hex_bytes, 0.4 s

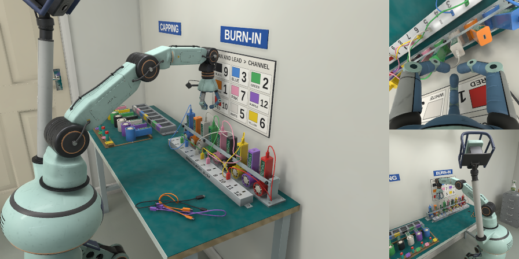R 60 453 1422, 0 100 -1, 51 1 86, 15, tips 0 -17 131, 13 7 131, -13 8 131. Base. Camera 683, 0 37 93, 100 1 0

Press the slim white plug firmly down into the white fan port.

88384B81A7FF8177FFDCF8007F580D8258158127E2815812800800800
